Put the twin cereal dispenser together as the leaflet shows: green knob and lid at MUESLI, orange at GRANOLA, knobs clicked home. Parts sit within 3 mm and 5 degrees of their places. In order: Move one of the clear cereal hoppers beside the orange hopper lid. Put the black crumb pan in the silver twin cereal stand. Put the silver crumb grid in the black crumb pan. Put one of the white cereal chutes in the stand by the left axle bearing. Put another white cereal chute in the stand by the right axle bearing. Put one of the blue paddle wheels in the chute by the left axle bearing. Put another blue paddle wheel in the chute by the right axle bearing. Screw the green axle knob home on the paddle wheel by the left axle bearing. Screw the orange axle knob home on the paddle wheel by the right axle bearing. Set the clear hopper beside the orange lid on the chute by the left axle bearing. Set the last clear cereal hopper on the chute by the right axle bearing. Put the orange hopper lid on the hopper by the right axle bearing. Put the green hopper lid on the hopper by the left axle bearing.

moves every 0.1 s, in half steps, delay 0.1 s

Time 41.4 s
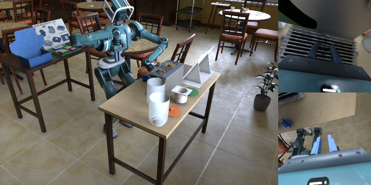C531 R460677671501600500442501418022e387634662 L555735688564564458445500417039e560675769

hold
L501500494
L498504491499500498500
L497510492
L499512498
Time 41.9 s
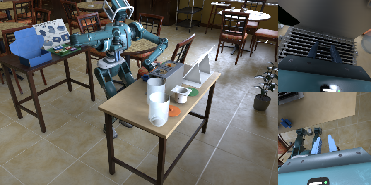C531 R460677671501600500442501418022e387634662 L555736686564564457445500417039e559676768

L498510501
L495508504e499494496
L494504505501500502500e499484493
L495502504502500506500e501482494
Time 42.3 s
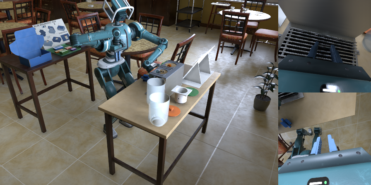C531 R460677671501600500442501418022e387635662 L554738687564564457445500417039e559675767

L498504501504500512500e504488502
L503510500506500513500
L507508502504500512500
L508506504502500509500
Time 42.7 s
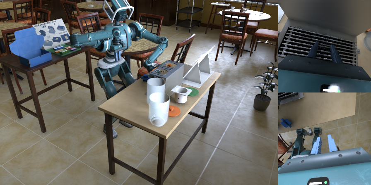C531 R460677671501600500442501418022e387634662 L554739687558571460445498417039e560674768

L508502504501500504500
L505502503
L501504502503500498500
L500508500505500496500
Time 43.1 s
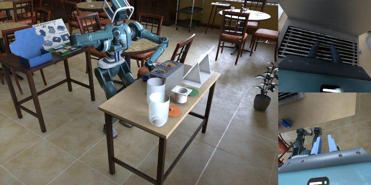C531 R460677671501600500442501418022e387634662 L556740688557572460445498417039e560674769

L498508497
L498504494
hold
hold
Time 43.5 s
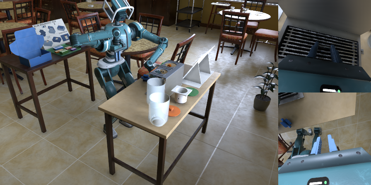C531 R460677671501600500442501418022e387634662 L555741687558572462445500417039e559674768

hold
L500502500500500500540
L500502500500500500540
L500502500500500500540
L500500500499500498540
